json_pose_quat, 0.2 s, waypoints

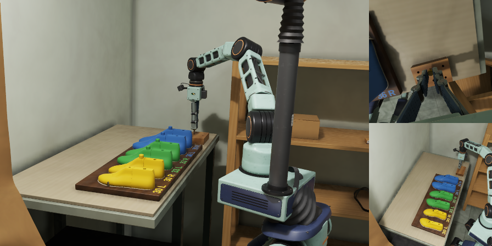R 530 -354 90, 0 -1 -100, 34 -94 1, 14. Base. Camera -472 1195 507, 55 -81 -22, -82 -57 3
{"arm": {"position": [0.530, -0.354, 0.090], "rotation": [0.003, 0.985, 0.171, 0.000], "gripper": 0.014}, "base": [0.000, 0.000, 0.000]}

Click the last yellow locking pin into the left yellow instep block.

{"arm": {"position": [0.529, -0.353, 0.113], "rotation": [0.003, 0.985, 0.171, 0.001], "gripper": 0.000}}
